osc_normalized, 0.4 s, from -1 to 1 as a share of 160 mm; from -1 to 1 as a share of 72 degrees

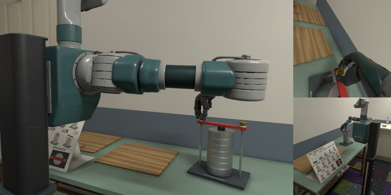R 527 -284 249, 1 0 -100, 72 70 1, 25, tips 16 25 125, 24 65 126, 6 66 125, -10 40 66, -22 39 59. Base. Camera -368 -553 416, 84 53 -10, 53 -85 2

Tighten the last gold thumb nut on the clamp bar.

[-0.012, -0.001, -0.007, -0.005, -0.007, 0.607, 0.89, 0.003, 0.019, -0.002, 0.002, -0.023, -0.003, 0.000, -0.015, -0.005, 0.000, 0.000, 0.000, 0.000, 0.000, 0.000, 0.000, 0.000, 0.000]
